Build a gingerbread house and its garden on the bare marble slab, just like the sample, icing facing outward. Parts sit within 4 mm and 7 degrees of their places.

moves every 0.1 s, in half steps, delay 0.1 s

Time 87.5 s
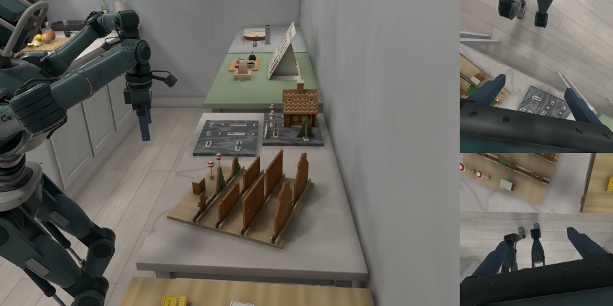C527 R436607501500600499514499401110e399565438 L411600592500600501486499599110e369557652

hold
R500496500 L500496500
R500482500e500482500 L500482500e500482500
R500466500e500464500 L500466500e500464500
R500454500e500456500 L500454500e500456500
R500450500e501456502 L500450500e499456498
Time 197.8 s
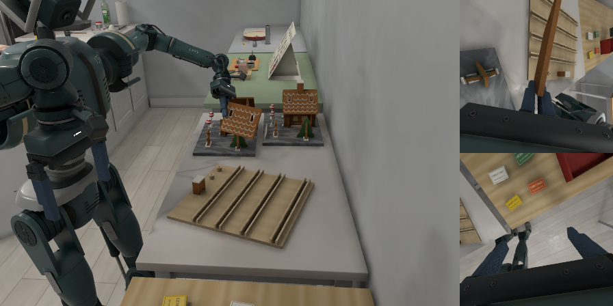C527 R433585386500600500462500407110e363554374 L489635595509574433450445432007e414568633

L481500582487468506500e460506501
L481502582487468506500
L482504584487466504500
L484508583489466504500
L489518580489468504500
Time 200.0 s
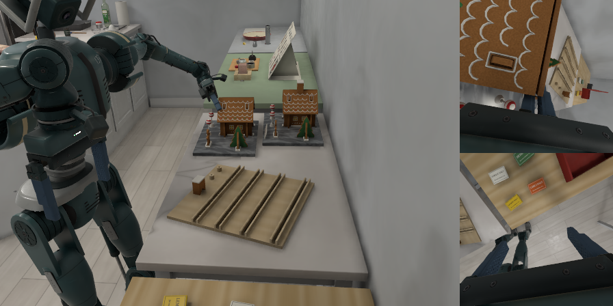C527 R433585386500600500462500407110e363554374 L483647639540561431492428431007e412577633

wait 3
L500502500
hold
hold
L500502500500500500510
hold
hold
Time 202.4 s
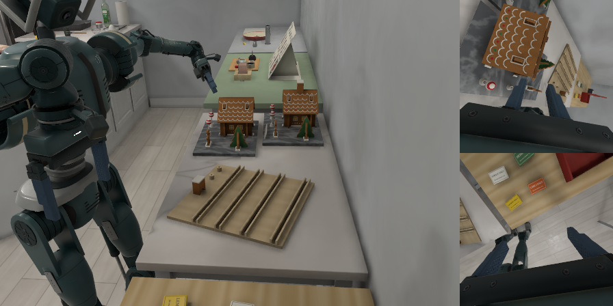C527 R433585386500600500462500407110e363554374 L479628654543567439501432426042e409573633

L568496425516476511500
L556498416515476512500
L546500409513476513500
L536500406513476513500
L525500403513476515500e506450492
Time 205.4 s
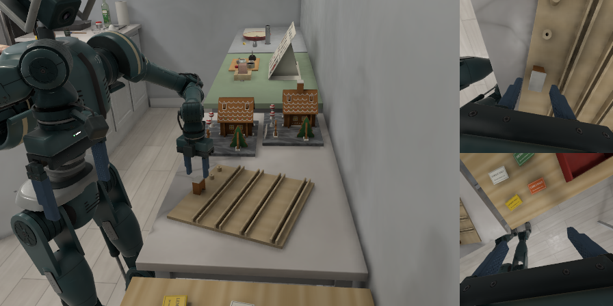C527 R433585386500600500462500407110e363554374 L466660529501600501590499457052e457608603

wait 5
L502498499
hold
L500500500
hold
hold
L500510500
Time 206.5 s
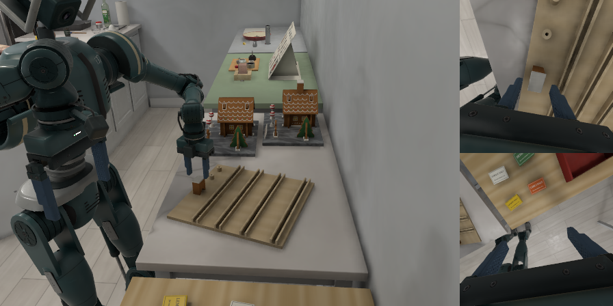C527 R433585386500600500462500407110e363554374 L466660529501600501590499457052e456609603

L500526500
L500536500
L501538502
L500528500
hold
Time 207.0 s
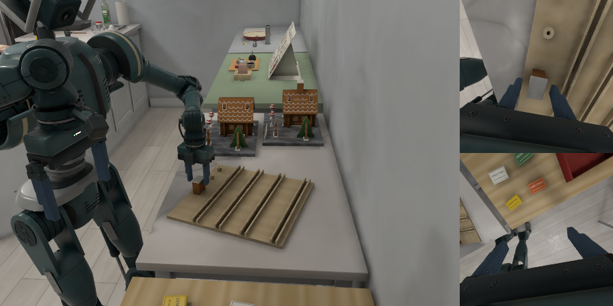C527 R433585386500600500462500407110e363554374 L467666529501600501590499457052e455611603

hold
L500500500500500500460
L500500500500500500460
L500500500500500500460
L500500500500500500460
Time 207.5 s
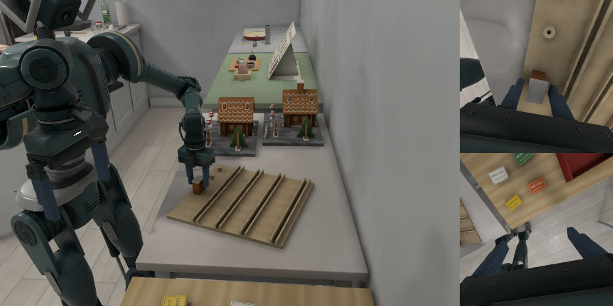C527 R433585386500600500462500407110e363554374 L467668529501600501590499457042e454611602

L500500500500500500467
hold
hold
hold
L501478504500498500500
L504456513
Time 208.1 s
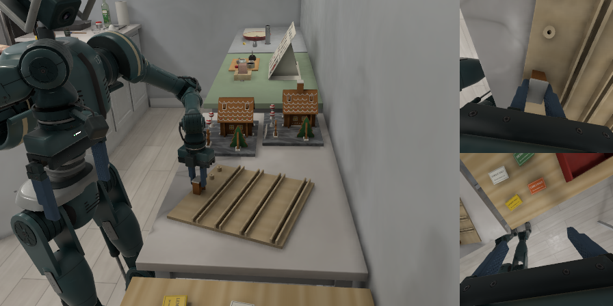C527 R433585386500600500462500407110e363554374 L467667529501600501590499457028e454611602

L511440539501494502500
L520434565499492503500
L525438582498492501500
L526446590500492500500
L527452594500492500500
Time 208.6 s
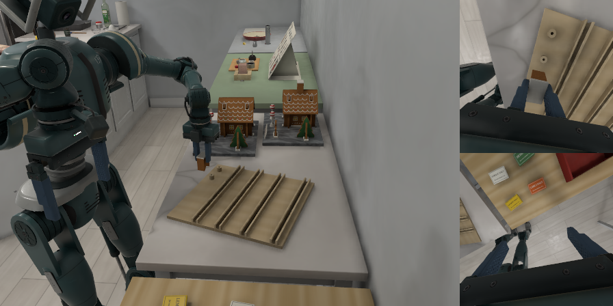C527 R433585386500600500462500407110e363554374 L471651544501600500593499463028e452596614

L528458596500492500500
L529460600500492500500
L528462598500492500500
L528464598500492500500e445402512
L529466600502492499500e446422508
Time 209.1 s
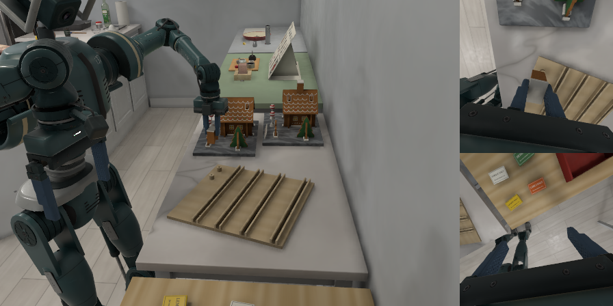C527 R433585386500600500462500407110e363554374 L478640571500600500595500470028e437563627

L529466600502494499500
L528468602502494499500
L527470601502492499500
L527472601500492500500
L528472602500492500500
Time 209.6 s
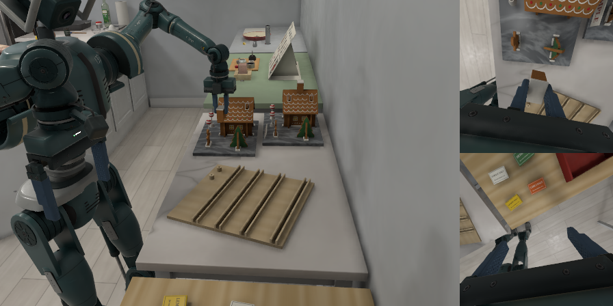C527 R433585386500600500462500407110e363554374 L486631598500600500597500476028e425546627

L528474602502492499500
L528476602502492499500
L528478602502494499500e502516506
L528480602500494500500
L527484601501492502500
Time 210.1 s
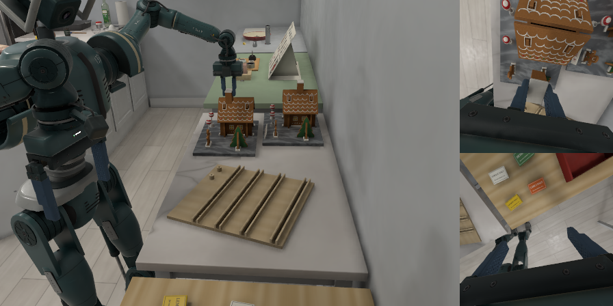C527 R433585386500600500462500407110e363554374 L493624626500600500599500483028e422546628

L525490595503492501500
L523498583502494499500
L516512560502496499500
L508524535
L505518515502498499500
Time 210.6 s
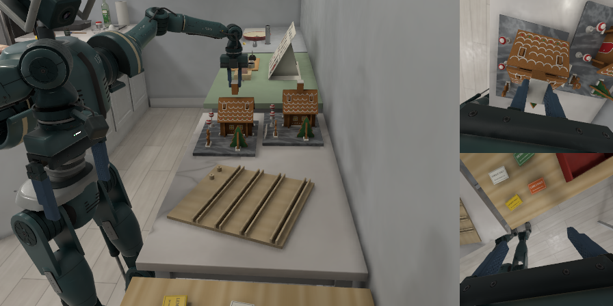C527 R433585386500600500462500407110e363554373 L499624648499600499599500489028e429553628

hold
hold
hold
L499508498
L501516497
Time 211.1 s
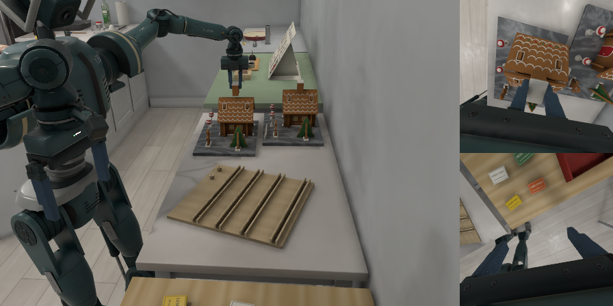C527 R433585386500600500462500407110e363554373 L500626649500600500599500489028e430555628

L501518497
L500518500
L500518500
L500516500
hold
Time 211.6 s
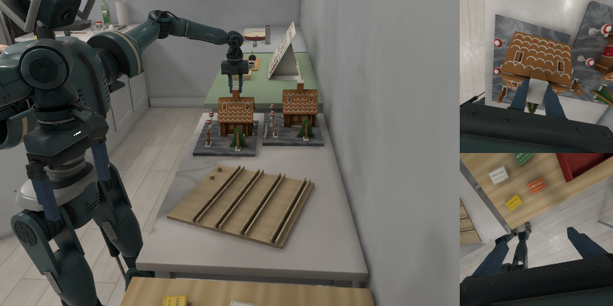C527 R433585386500600500462500407110e363554374 L500631649500600500599500489028e431556628

hold
hold
L500500500500500500514
hold
hold
hold
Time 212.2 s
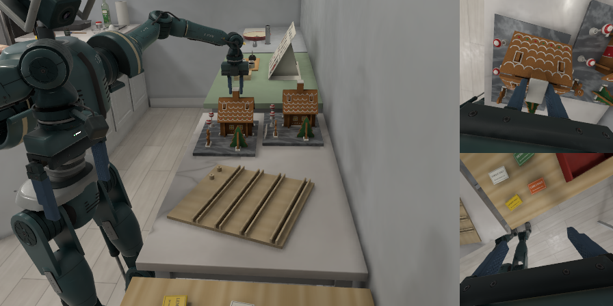C527 R433585386500600500462500407110e363554374 L500631649500600500599500489039e431556628

L500490500
L500474500
L500458500
L500448500
L494442502
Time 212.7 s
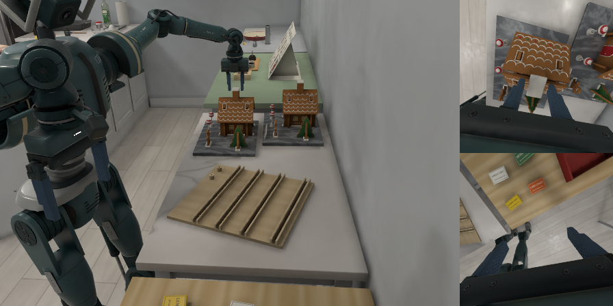C527 R433585386500600500462500407110e363554374 L500626649500600500599500489042e430555628

L485444505
L472444511
L458444518e460472501
L454448520
L461460515
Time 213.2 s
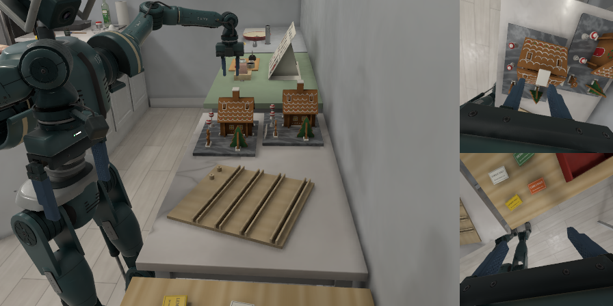C527 R433585386499600500462500407110e363554374 L494611651500600500599500489042e423547628

L477476508
L491492503
hold
hold
hold
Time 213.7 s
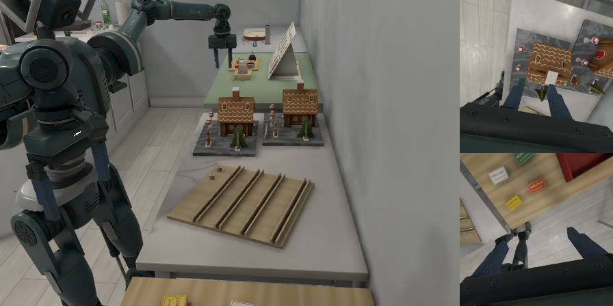C527 R433585386500600500462500407110e363554374 L488605653500600500599500489042e418544628

hold
hold
hold
hold
hold
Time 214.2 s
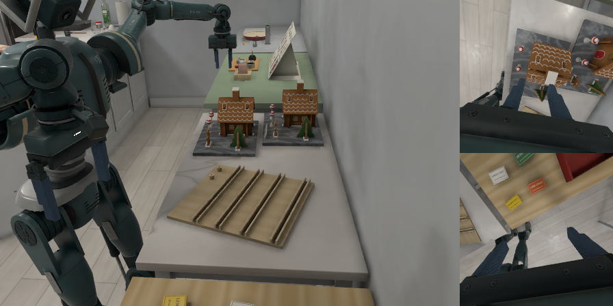C527 R433585386500600500462500407110e363554374 L488605653500600500599500489042e418544628

hold
hold
hold
hold
hold
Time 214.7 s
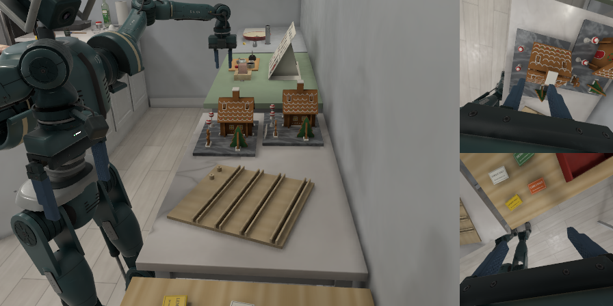C527 R433585386500600500462500407110e363554374 L488605653500600500599500489042e418544628

done
